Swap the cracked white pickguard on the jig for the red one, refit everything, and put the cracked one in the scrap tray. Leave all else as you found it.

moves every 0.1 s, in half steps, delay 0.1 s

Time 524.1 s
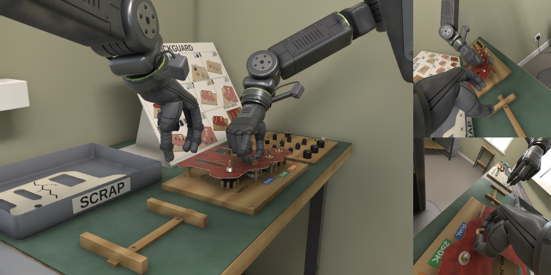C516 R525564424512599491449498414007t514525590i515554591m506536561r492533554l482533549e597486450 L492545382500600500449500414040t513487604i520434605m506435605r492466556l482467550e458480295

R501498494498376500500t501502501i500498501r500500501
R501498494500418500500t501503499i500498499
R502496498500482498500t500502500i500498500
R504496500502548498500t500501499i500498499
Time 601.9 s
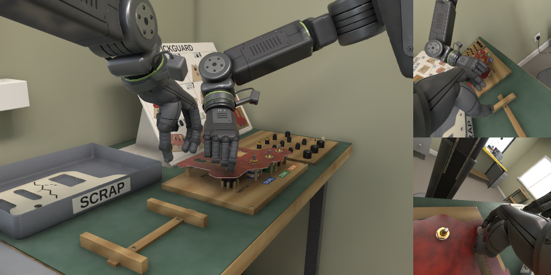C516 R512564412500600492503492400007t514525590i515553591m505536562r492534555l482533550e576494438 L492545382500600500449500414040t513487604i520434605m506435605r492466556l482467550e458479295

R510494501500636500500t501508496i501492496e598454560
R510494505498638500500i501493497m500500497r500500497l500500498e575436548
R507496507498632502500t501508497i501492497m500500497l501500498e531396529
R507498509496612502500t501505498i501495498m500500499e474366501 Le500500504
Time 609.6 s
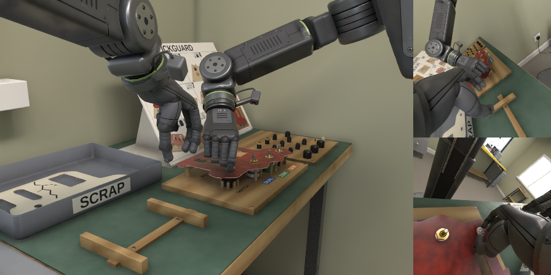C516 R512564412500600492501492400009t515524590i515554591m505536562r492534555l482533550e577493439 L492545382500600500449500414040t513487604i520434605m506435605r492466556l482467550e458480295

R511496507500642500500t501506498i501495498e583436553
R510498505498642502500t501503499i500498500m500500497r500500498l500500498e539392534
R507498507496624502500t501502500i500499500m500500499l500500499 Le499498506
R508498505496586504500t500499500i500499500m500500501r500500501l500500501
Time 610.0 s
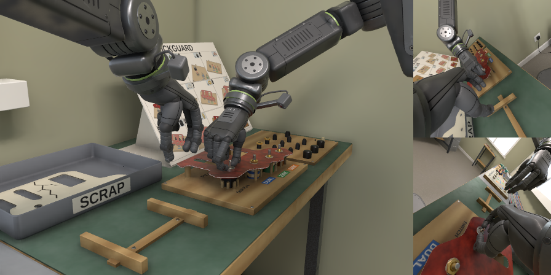C516 R512564413497600496437495423005t514526590i515553591m505536559r492534552l482533548e588484448 L492545382500600500449500414040t513487604i520434605m506435605r492466556l482467550e458480295

R506498501496532502500t500499500i500501500m500500502
R506496497500468502500t500498500e539566512
R506496497500416500500t500498500i500502500e545626509
R502496496500380502500
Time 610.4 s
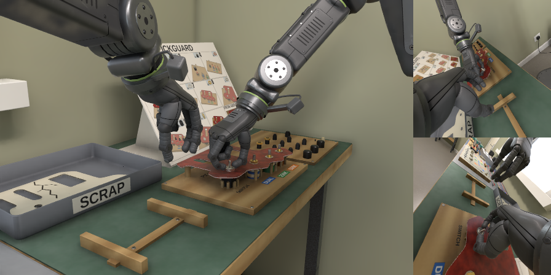C516 R512564412495600496417493445007t513525590i515553591m505536560r492534553l482533548e586474447 L492545381500600500449500414040t513487604i520434605m506435605r492466556l482467550e458479295

R499498494498364502500t500499500e454600461
R499498492496356502500i499502500m500500501r500500501l500500501
R503498494496362502500t501503501i500498501m500500502r500500502e392534433
R504498496496400502500t501502500i500498500
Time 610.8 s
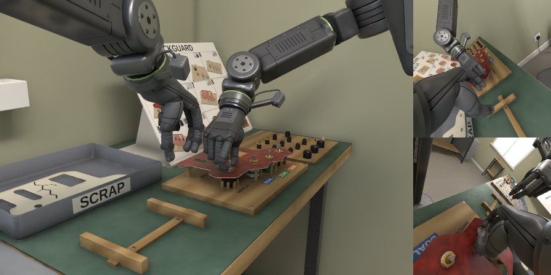C516 R512564412498600494468494405010t514523590i515555591m505536560r492534554l482533549e584491444 L493545382500600500449500414040t513487604i520434605m506435605r492466556l482467550e458479295

R504496498498452500500t501505499i501495499m500500499r500500499l500500499
R502496498500524500500t501507497i501493497m500500497r500500497l500500498e513490511
R502496498502582498500t501508497i501494497l501500498
R506496501502622498500t501510496i501493497m500500497r500500498l501501498e594462560
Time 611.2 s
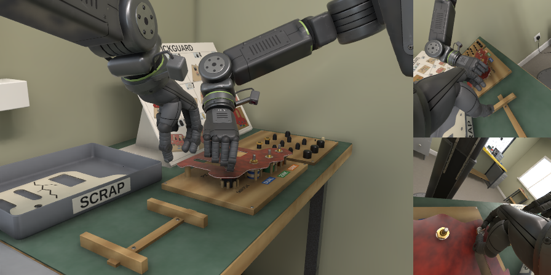C516 R512564412500600492505492400006t515525590i515552590m506536560r492534554l482533548e576493439 L492545382500600500449500414040t513487604i520434605m506435605r492466556l482467550e458479295

R512496505500638500500m500500497r500500498l501501498
R509498507500644500500r500500498e560410542
R507498507498636502500t501507497i501495498l500500499e495366512 Le499500506
R507498507496600504500t500502499i500498499m500500501r500500501l500500501
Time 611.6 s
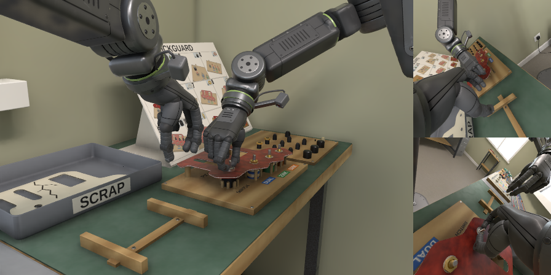C516 R512564413497600496442495419005t514526591i515552591m506536557r492534551l483534546e588485447 L492545382500600500449500414040t513487604i520434605m506435605r492466556l482467550e458479295

R506498505496552504500t500499500i500501500
R504498498498484502500t500498500e527540509
R505496494500426500500t500497501i500502500e545606511
R505496494500384500500t500497500
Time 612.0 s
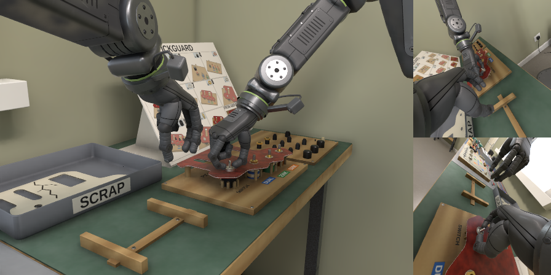C516 R512564413495600496416493446007t514525591i515553590m506536558r492534552l482534547e585472447 L492545381500600500449500414040t513487604i520434605m506435605r492466556l482467550e458479295

R501496494498364502500t500498500e467606468
R499498494496356502500i500502500m500500501r500500501
R501498494496358502500t501503500i500499501m500500505r499500504l500499503e394540433
R502498496496392502500t501502499i500499500r499500503
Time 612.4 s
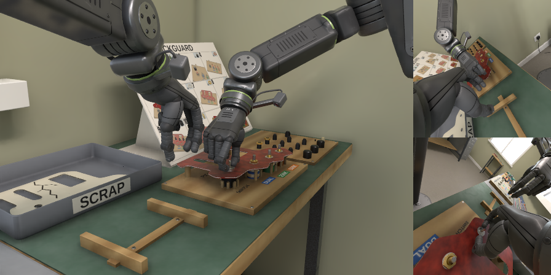C516 R512564412498600495456495411011t514522591i515555591m506536558r492534552l482534547e585490445 L493545382500600500449500414040t513487604i520434605m506435605r492466556l482467550e458479295

R504496498498438502500t500505498i500496499m500500501r500500501l500500501
R504496496500510500500t500499500i500500501m500500501r500500501l500500501
R502496496502572498500t500503499i500498499m499500500r501500500l501500500e553482536
R506496499500616498500t500503499i500498499m500500499r500500498l500500499
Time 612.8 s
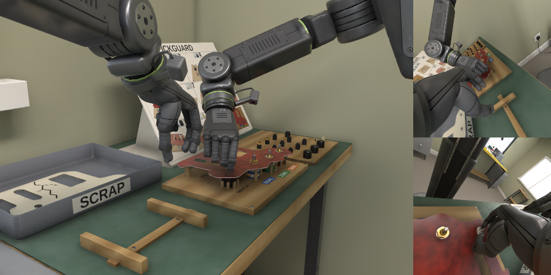C516 R512564412500600492506492401007t515525590i515553591m506536561r492534555l482533549e575492439 L492545382500600500449500414040t513487604i520434605m506435605r492466556l482467550e458479295

R510496503500638500500t500504499i500497499m500500498l500500498e593448558
R511496507498646502500t500504499m500500498r500500498l500500498e566418545
R507498507498644502500t501503500e502366516 Le498496504
R506498505496608504500t500501500i500499500l500500501e467372493
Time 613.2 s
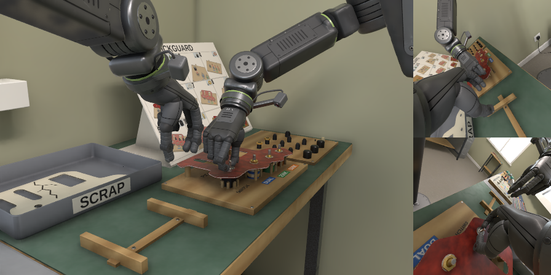C516 R512564412497600496445495416006t514526590i515552591m505536560r492534553l482533548e587486447 L492545382500600500449500414040t513487604i520434605m506435605r492466556l482467550e458479295

R504498498496566504500t500499500i500500499m500500501r500500501 Le500504502
Rt500498500i500501500
R502500498t501497500i500502500
Rt501497500i500503500
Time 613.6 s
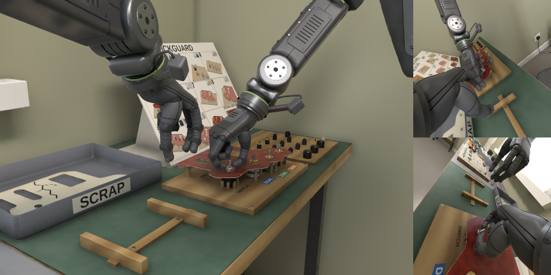C516 R512564412494600496414493450007t513525590i515552590m505536560r492534554l482533549e583469446 L492545382500600500449500414040t513487604i520434605m506435605r492466556l482467550e458479295

Rt500497500i499503500
Ri499504500m500500501r500500501
Rt500498501l500500501
R502498498500494500500t501500501i500501501m500500502r500500502
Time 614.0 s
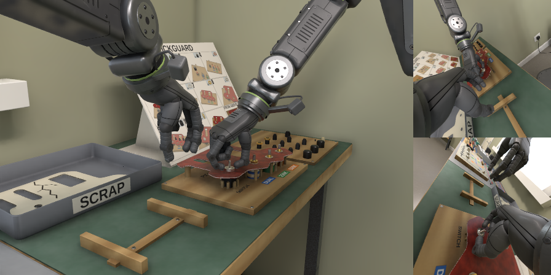C516 R512564412494600496413492451012t514521590i514556591m505536561r492534554l482533549e582468445 L492545382500600500449500414040t513487604i520434605m506435605r492466556l482467550e458479295

R504498500500462500500t501503500i501497500m500500501r500500501
R509498507502422500500t500501500i500499501
R507498507502386500500e540642504
R504498500500366502500e479614474
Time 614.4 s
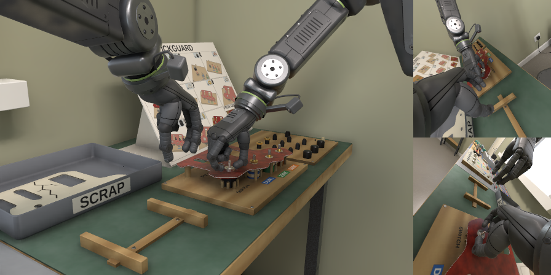C516 R512564411495600495421493439012t514522590i515556591m505536562r492534555l482533550e587476447 L492545382500600500449500414040t513487604i520434605m506435605r492466556l482467550e458479295

R501498494498356502500
R501498494496356502500t500501500i500498500e394544433
R502498496496388502500t501504500i501496500
R504496496t501504500
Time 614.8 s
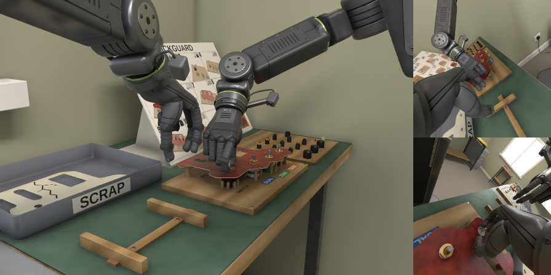C516 R512565412499600494481494402012t514522590i514556592m505536562r492534555l482533550e581491443 L492545382500600500449500414040t513487604i520434605m506435605r492466556l482467550e458479295

R503496494498502500500t500501500i500498499e496494498
R502496496500566498500t500503499i500496498m500501499r500500499l501500499e549484533
R506496501502612498500t501506497i501493497m500500497r500500497l501500498
R509496507500636498500t501509496i502492496e598452560
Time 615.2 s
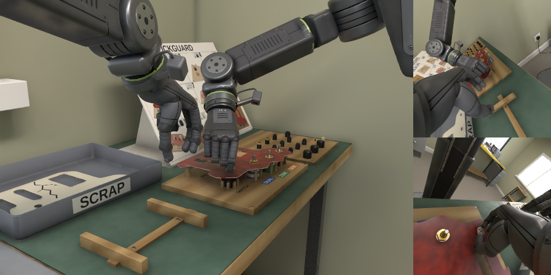C516 R512564412500600492498492400007t514525590i515552591m505536562r492534555l482533550e577491440 L492545382500600500449500414040t513487604i520434605m506435605r492466556l482467550e458479295

R509498509500646500500t501506498i501495498m500500497l500500498e571422548
R506500505498646502500i501494498m500500498r500500498e506372519
R506498505496614504500t500502499i500497499m501500500r500500499
R506498503496568504500t500499500i500499500m500500502r500500501l500500501
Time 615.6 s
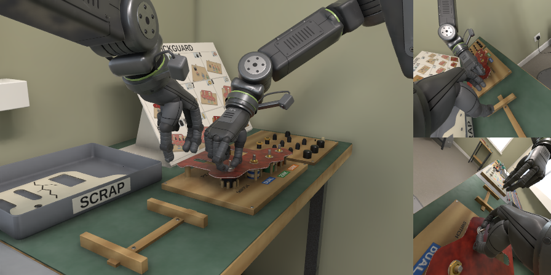C516 R512564413497600496432495427005t515526590i515552591m505536558r492534552l482533547e588481448 L492545382500600500449500414040t513487604i520434605m506435605r492466556l482467550e458479295

R506498501496500502500t500498500i500501500
R508496501500442500500t500497500i500502500e547600513
R508496501500396500500t500497500i500503500e538628504
R504496496500372502500e482610476
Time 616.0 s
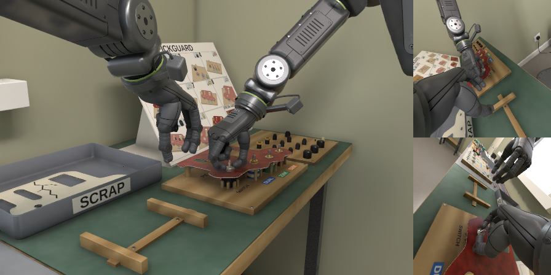C516 R512564412495600495420493440008t514524590i515553591m505536560r492533553l482533548e587476448 L492545382500600500449500414040t513487604i520434605m506435605r492466556l482467550e458479295

R499496492498358502500i499502500m500500501r500500501l500500501
R499498492496354502500t500500501i499501501m500500502r499500502l500500502
R502498496496380502500t500503501e404532438
R504498498496422502500t500503499i500497499
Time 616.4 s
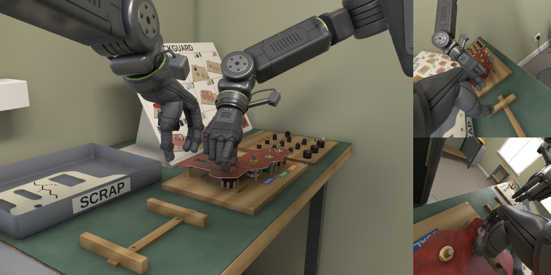C516 R512564412499600494478494403011t514522590i515556591m505536561r492533554l482533549e582491443 L492545382500600500449500414040t513487604i520434605m506435605r492466556l482467550e458479295

R504496496498488500500t500502500i500497500
R502496496502554500500t500501499i500498499
R504496498502606498500t501505498i501496498m500500499r500501499l500500499e583478553
R510496505502634500500t501504499i501497499m500500497r500500498l500500498
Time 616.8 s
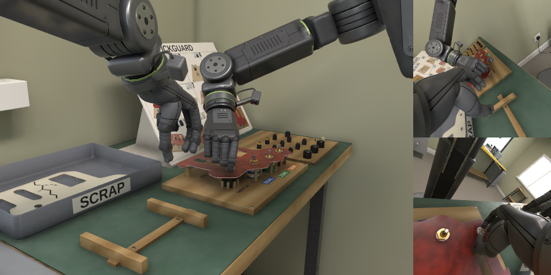C516 R512564412500600492500492400008t514524590i515554591m505536562r491534555l482533550e577493440 L492545382500600500449500414040t513487604i520434605m506435605r492466556l482467550e458479295

R511496507498640500500r500500497e581436551
R508498505498636502500t500503499i500497499m500500498l501500498e537402532
R506500503496620504500t500502499i500497499l500500499e474366501 Le500502504
R504500502496582504500t500499500i500499500m500500501r500500501l500500501
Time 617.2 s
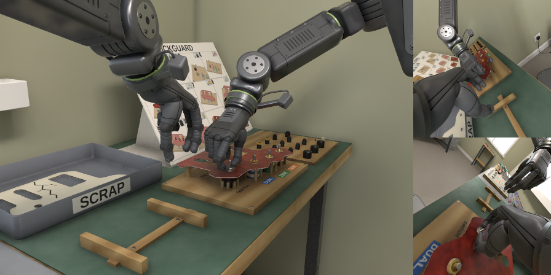C516 R512564413497600496436495423005t515527589i515554591m505536559r491534552l482533548e589484448 L492545382500600500449500414040t513487604i520434605m506435605r492466556l482467550e458479295

R504498502496534504500i500501500
R504498500498476500500t500498501i500502500e537556512
R508496501500428500500t500498500i500502500
R506496499500392500500e521624494
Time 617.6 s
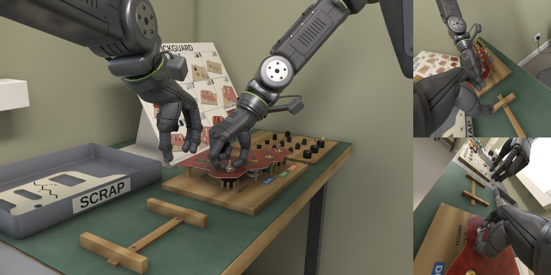C516 R512564413494600496416493446007t514525589i515554591m505536560r491534553l482533549e586474447 L492545382500600500449500414040t513487604i520434605m506435605r492466556l482467550e458480295

R503496494500370502500t500499500
R499498490498358502500i500501500m500500501r500500501
R501500492496356502500t500501501i499501501m500500502r500500502l501500501e390538432
R502498496496386502500i499499500
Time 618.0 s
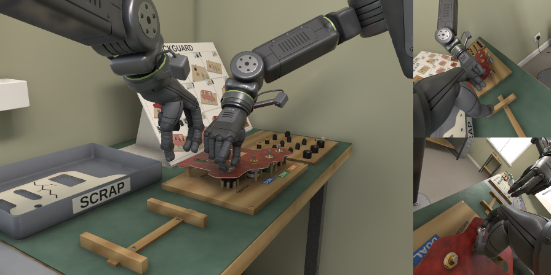C516 R512564413498600495463494407009t514524589i515555591m505536560r491534554l482533549e586491445 L493545382500600500449500414040t513487604i520434605m506435605r492466556l482467550e458480295

R504496498496432500500t500504499i500496499m500501500r500501500l501500500
R502494496498504500500t500502500i500497500m500500501r500500501l500500501
R502496496502568500500i500498500r501500500l500499500e551484535
R506496501502614500500t500503499i500498499m500500499r500500498l500500499
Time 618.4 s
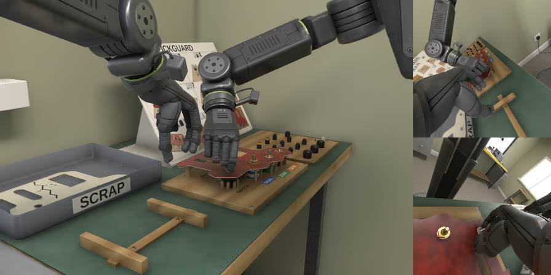C516 R512564412501600492507492401007t514526590i515553591m505537561r491534555l482533550e575493439 L492545382500600500449500414040t513487604i520434605m506435605r492466556l482467550e458480295

R509496507500636500500t501504499i501497499m500500497l500500498e598456558
R509498509498640500500r500500497e574432546
R506500503498638502500m500500498l500500498e516382522
R506500503496614502500t500501499i500498499r500500499l500500499
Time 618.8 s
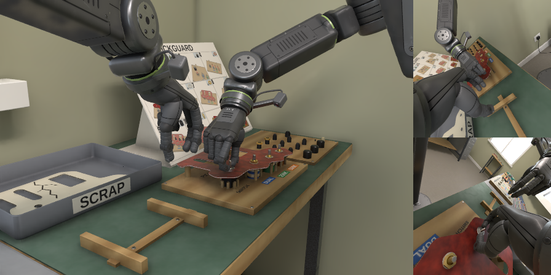C516 R512564413497600495447495415005t514527590i515553591m505536560r492534553l482533548e588487447 L492545382500600500449500414040t513487604i520434605m506435605r492466556l482467550e458479295

R506498503496574504500t499499500i499500500m500500501r500500501l500500501
R504498500496516504500t499499500e504490502
R504498500500456502500t500498500i500502500e543584513
R506496499500410500500t500497501
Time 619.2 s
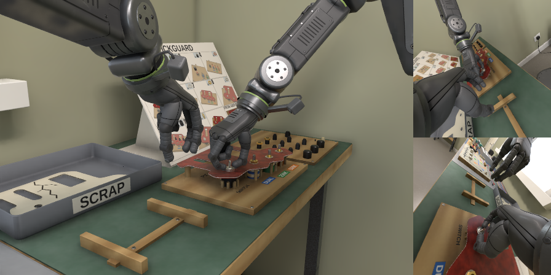C516 R512564413495600496415493448006t514526589i515553591m505536559r492534553l482533548e584471447 L492545382500600500449500414040t513487604i520434605m506435605r492466556l482467550e458479295

R504496496500380500500i500502500e504624484
R503496492498364502500t500499500m500500501
R501498492496356502500t500499500r500500501l500500501e408560440
R503498494496366502500t501503500i500497501m500500502r500500502e394528435
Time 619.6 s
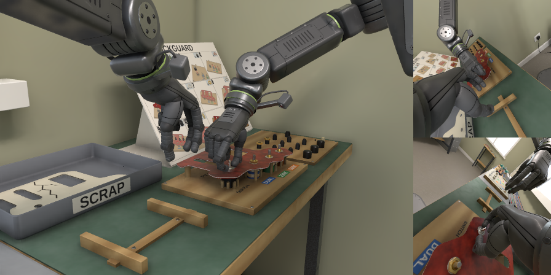C516 R512564413498600495452494412010t514523590i515556591m505536560r492534553l482533549e587489446 L493545382500600500449500414040t513487604i520434605m506435605r492466556l482467550e458479295

R502498498496404502500t501502500i500498500
R502496498498460500500t501500500i500500501l501500501
R502496498500530500500i500499500
R504494498502586498500t500503499i501496499m500500499r500500499l500500499e568480545
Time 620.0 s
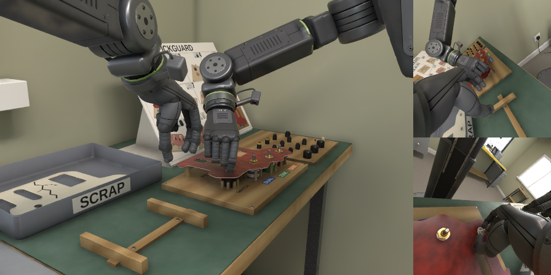C516 R512564412500600492507492401008t515524590i515554591m505536562r492534555l482533550e575493438 L492545382500600500449500414040t513487604i520434605m506435605r492466556l482467550e458479295

R508496503502624500500t500508497i501492496m500500497r500500497l500500498
R511496509500640500500t500509497i501492496e589446555
R507498507498642502500t501506498i501494498m500500497l501500498e556410540
R506500505498634502500i501494498r500500499
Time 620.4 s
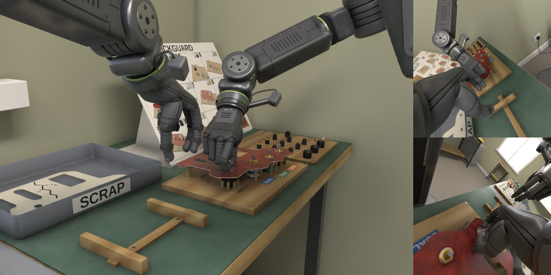C516 R512564412498600495457494410006t514526590i515552591m505536560r492534553l482533548e586489446 L492545382500600500448500414040t513487604i520434605m506435605r492466556l482467550e458479295

R506500505496598504500t500501499i500498499m500500501l500501500
R506498503496550504500t500499500i500500499r500500501l500500501
R506498501498486502500t499498501i500502500e527544509
R506496501500430500500t499497500i500502500e551608513
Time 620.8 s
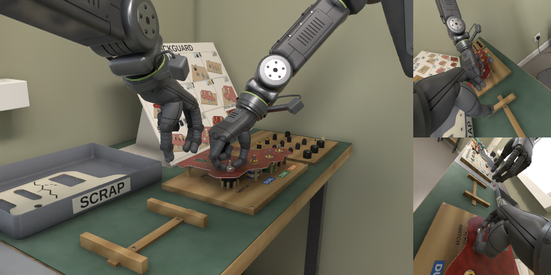C516 R512564413494600496415493448006t515526589i515553591m505536559r492534552l482533548e584471447 L492545382500600500449500414040t513487604i520434605m506435605r492466556l482467550e458479295

R506496499500390500500t499497500
R503496494498368502500i500502500e471608471
R499496492496356502500i499502500m500500501r500500501l500500501
R501498492496354502500t501501501i500501501m500500503r500500502l500500502e391542430
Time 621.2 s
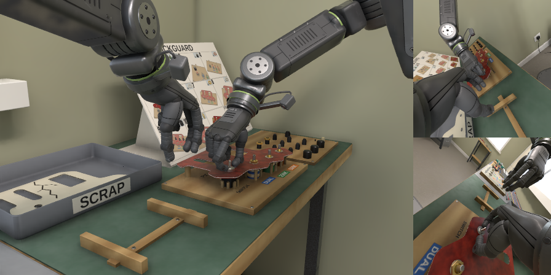C516 R513564413497600496438495422010t514523589i515555591m505536560r492534553l482533548e588487447 L493545382500600500449500414040t513487604i520434605m506435605r492466556l482467550e458480295

R503498494496386502500t501501501e406520440
R504496496498434500500t501503500i501497499m500500501l500500501
R504496498500504500500t500503500i500496500
R502496498502568500500t500502499i500497499e551486535
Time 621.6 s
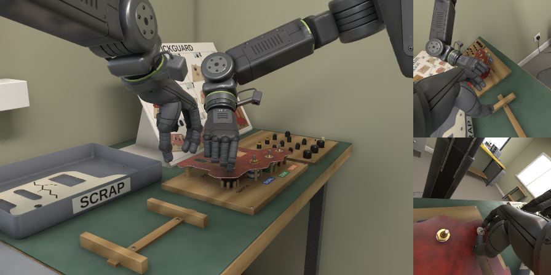C516 R512564412500600492507492401010t514524590i515556591m505536562r492534555l482533550e575492439 L492545382500600500449500414040t513487604i520434605m506435605r492466556l482467550e458479295

R506496501500612500500t500504499i500497499m500500498r500500498l500500498
R510496505500636500500t500503499e596454558
R509498509498644500500t501503499m500500497r500500498e572428546
R506500505498644502500t501503499i500497499l500500499e506374519
